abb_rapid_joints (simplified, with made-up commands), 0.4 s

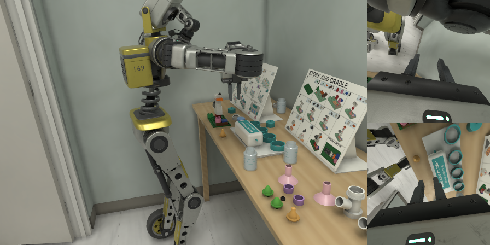R joints 80 57 -82 133 -94 93 1, 320 -188 204, 0 1 -100, 96 -28 0, 24. L joints 159 27 -136 138 -24 88 -116, 156 204 352, -49 38 -78, 9 92 39, 46. Torso joints 452. Base. Camera -241 -1232 552, 27 89 -36, 94 -32 -9
T_ROB_R: MoveAbsJ [80.5,57.3,-82.4,132.7,-94.1,92.7,1.1], v10, fine, tool0;
T_ROB_R: g_MoveTo 24.1;
T_ROB_L: MoveAbsJ [159.2,27.2,-135.6,138.1,-24.4,88.1,-116.2], v10, fine, tool0;
T_ROB_L: g_MoveTo 45.7;
Set_torso [451.9];
Set_base [0.0,0.0,0.0];

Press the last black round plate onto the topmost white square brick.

T_ROB_R: MoveAbsJ [73.9,82.2,-82.8,133.3,-97.9,85.1,-13.2], v400, fine, tool0;
T_ROB_L: MoveAbsJ [159.2,27.1,-135.6,138.1,-24.4,88.1,-116.2], v10, fine, tool0;
